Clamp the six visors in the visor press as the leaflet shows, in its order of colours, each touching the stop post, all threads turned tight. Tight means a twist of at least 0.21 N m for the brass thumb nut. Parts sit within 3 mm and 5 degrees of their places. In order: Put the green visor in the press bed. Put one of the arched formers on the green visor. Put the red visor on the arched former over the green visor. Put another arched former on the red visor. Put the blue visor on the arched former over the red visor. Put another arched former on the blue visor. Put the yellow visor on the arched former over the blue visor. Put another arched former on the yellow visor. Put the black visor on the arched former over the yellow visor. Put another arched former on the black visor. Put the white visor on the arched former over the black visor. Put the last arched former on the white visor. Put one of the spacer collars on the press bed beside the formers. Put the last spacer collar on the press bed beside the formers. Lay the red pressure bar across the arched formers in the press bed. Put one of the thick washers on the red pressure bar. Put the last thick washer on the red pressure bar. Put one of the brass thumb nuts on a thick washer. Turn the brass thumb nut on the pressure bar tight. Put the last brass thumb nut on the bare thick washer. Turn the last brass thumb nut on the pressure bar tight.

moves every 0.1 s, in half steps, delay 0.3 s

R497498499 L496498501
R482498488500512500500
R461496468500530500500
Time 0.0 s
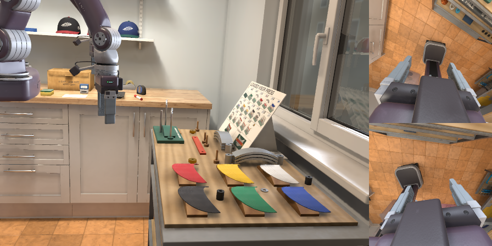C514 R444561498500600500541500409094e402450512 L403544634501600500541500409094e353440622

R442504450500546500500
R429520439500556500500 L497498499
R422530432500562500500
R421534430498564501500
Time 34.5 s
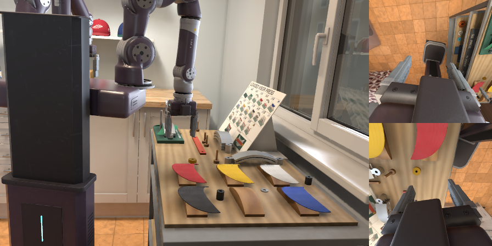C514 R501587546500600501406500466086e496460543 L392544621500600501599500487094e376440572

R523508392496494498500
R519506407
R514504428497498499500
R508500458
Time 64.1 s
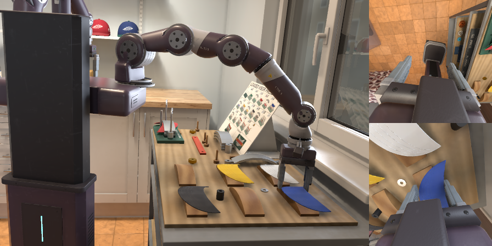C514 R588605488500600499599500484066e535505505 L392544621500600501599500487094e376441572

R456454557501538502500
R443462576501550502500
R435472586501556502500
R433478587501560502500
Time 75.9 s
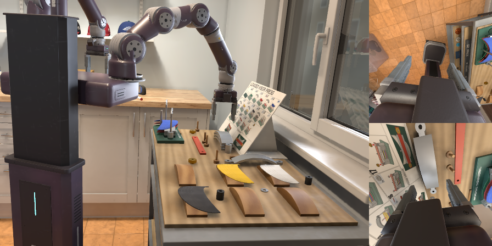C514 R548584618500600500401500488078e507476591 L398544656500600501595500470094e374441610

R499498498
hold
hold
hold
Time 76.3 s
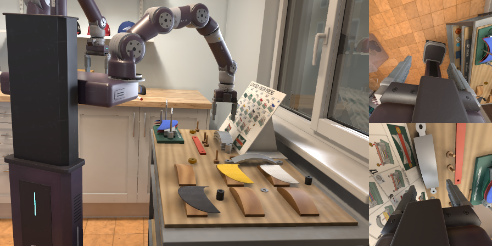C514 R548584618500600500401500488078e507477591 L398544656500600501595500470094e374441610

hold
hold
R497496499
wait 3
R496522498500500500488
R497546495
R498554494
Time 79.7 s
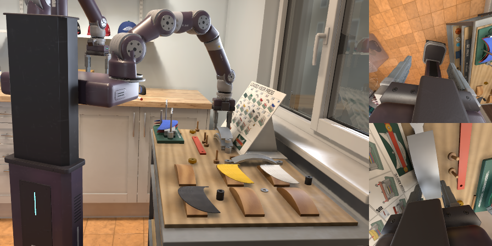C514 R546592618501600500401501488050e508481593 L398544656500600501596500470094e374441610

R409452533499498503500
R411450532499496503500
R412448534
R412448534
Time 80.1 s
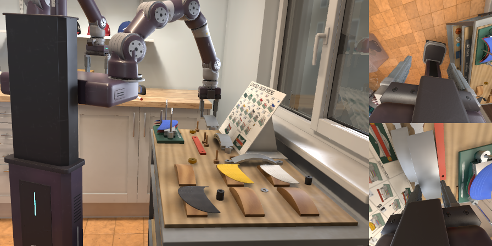C514 R529581625502600500401502487050e496468596 L398544656500600501596500470094e374441610

R411448532
R409452533500498500500
R407460534500496500500
R406472535
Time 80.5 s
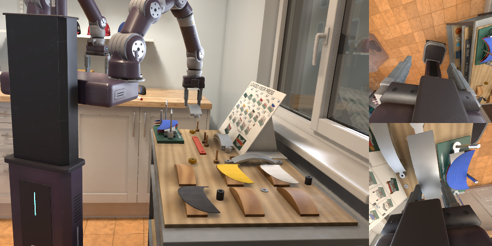C514 R511571632501600500401501486050e483459598 L398544656500600501595500470094e374441610

R408482536
R421490530501498502500
R440494522
R466498511
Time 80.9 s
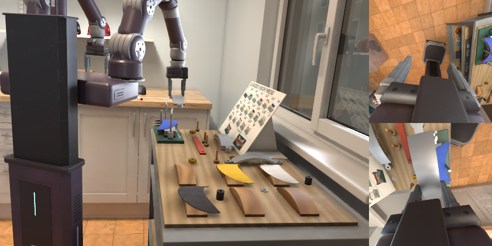C514 R491563640502600500401502484050e471453599 L398544656500600501595500470094e374441610

hold
hold
hold
R499496498
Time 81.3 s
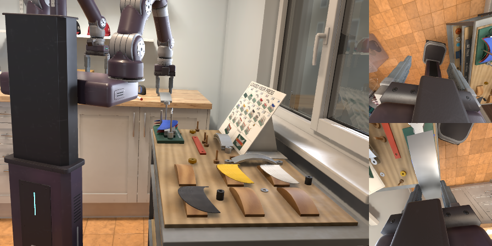C514 R479562645501600500401501484050e464452601 L398544657500600501595500470094e374441610

hold
hold
hold
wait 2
R518502490498500501500
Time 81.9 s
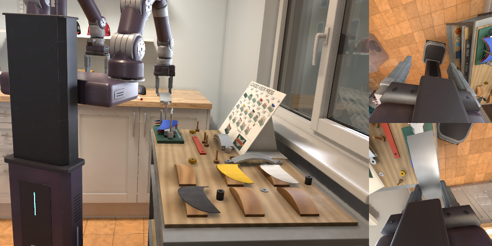C514 R478562645501600501401501483050e464452601 L398544656500600501595500470094e374441610

R535506484496500501500
R532510483
R519514489
R507516495
R499514498
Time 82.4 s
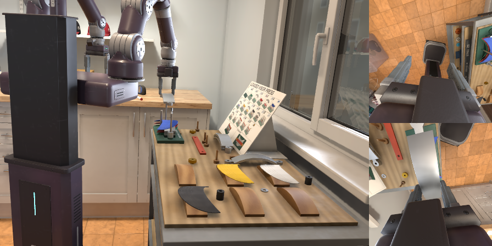C514 R483564643500600499401500483050e466453601 L398544656500600501595500470094e374441610

hold
R498500497
hold
hold
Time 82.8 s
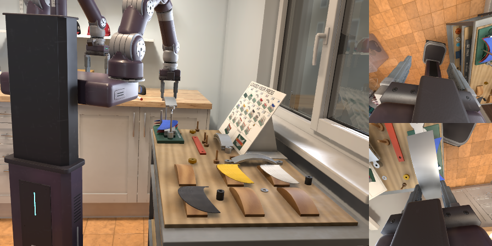C514 R485567643500600499401500484050e468455602 L398544656500600501595500470094e374441610

hold
hold
hold
R501498497
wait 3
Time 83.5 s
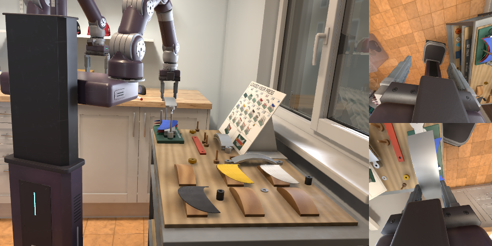C514 R485567643500600499401500484050e468456602 L398544656500600501595500470094e374441610

R498528497
R498560497
R499576498
R499578498
R498568497
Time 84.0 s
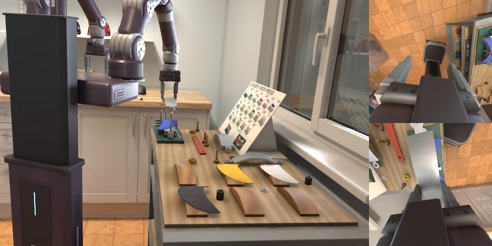C514 R485568643500600499401500483050e469457604 L398544656500600501595500470094e374441610

R498554497
R498536497
R498522497
hold
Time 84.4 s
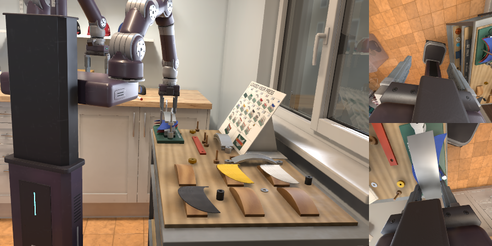C514 R485587643500600498401500483050e472468611 L398544657500600501595500470094e374441610

R499502498
hold
hold
R498498497500500500510
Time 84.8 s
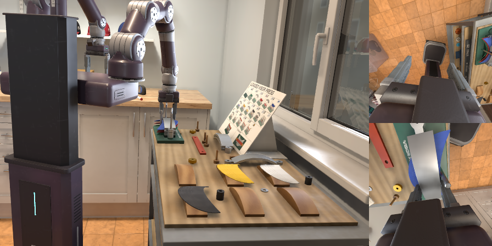C514 R485593642500600499401500484050e473473613 L398544656500600501595500470094e374441610

R498498497500500500508
hold
hold
hold
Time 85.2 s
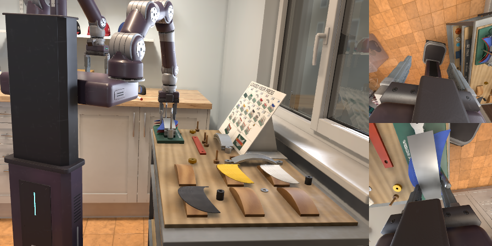C514 R485593642500600499401500484059e473473613 L398544656500600501595500470094e374441610

hold
R502462499500500500528
R502426496500498500500
R506408484500490500500
R513410467500478500500
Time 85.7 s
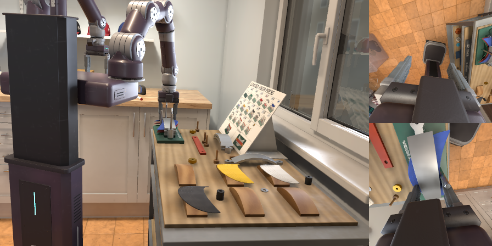C514 R485593642500600499401500484058e473473613 L398544656500600501595500470094e374441610

R531432440500456500500
R545460416498440501500
R551478405498432501500
R552484402498430501500
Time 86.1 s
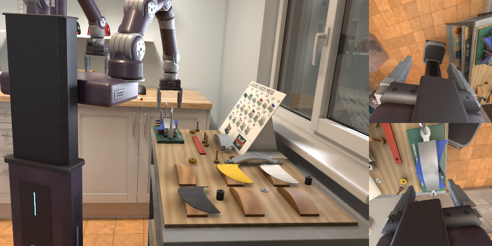C514 R486576639501600500403500476086e471460604 L398544656500600500595500470094e374441610

R552496402497428499500
R550508400499428498500e542490459 Le500502500
R552514402499430498500
R552518402497430499500
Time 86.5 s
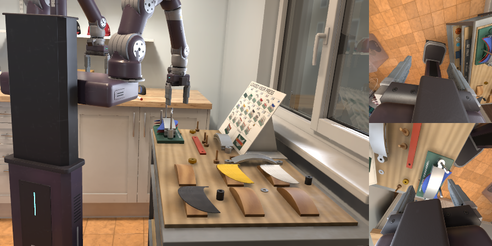C514 R497570621500600500425500434086e476452592 L398544656500600500595500470094e374441610

R550522403497430499500
R550524403499430498500
R549524401499430498500
R550522400499430498500
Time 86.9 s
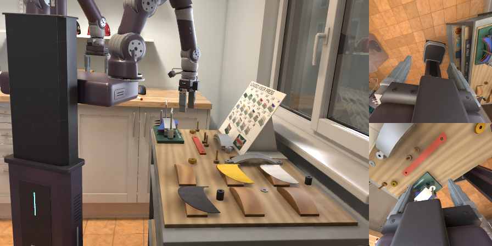C514 R508573600500600500468500405086e486451582 L398544656500600500595500470094e374441610

R552522402499430498500
R549524401497430499500
R550524403496432498500
R550522403498432497500
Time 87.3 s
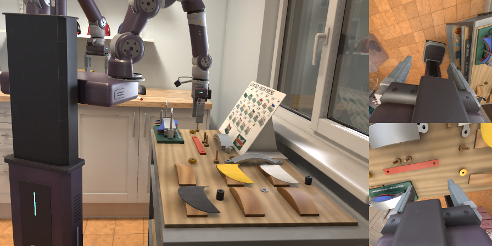C514 R519578580499600501519501402086e496455571 L398544656500600501595500470094e374441610

R550522403499430498500
R552522402499430498500
R550522400498430497500
R548522404498432497500
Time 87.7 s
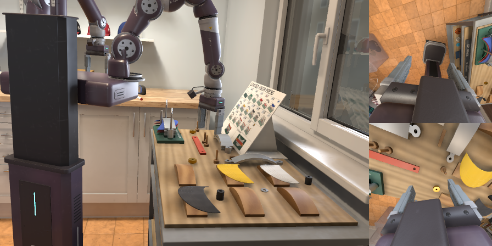C514 R529583560499600501565501424086e505461557 L398544656500600501595500470094e374441610

R540518420496444498500
R529514439497458499500
R516506467499476498500
R505500487
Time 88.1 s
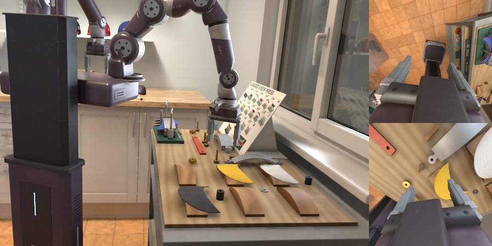C514 R540589539500600501594501466086e511468543 L398544656500600501595500470094e374441610

hold
hold
hold
hold
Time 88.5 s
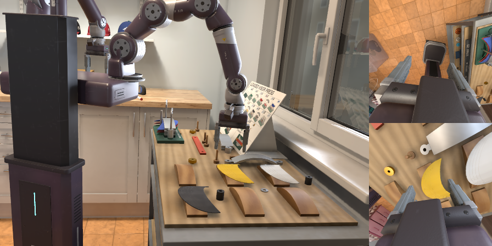C514 R544591531500600501599501485086e513471538 L398544656500600501595500470094e374441610

hold
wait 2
R497498502
hold
hold
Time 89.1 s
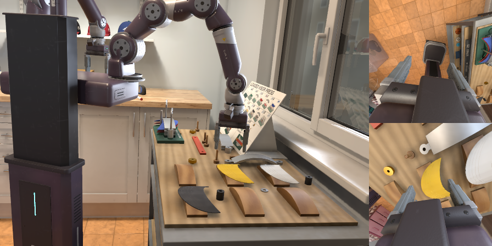C514 R545591531500600500599500485086e513471538 L398544656500600501595500470094e374441610

hold
R497522499 Le498508494
R496546498
R495554496500502500500
R497548495
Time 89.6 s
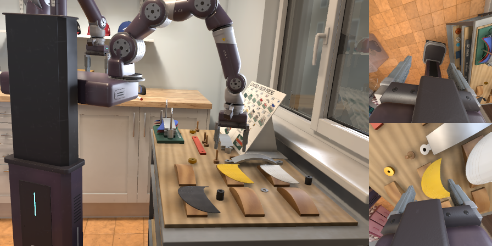C514 R544591531500600500599500485086e513471538 L398544656500600501595500470094e374441610

R496540498
R497528499499500498500
R497512499
hold
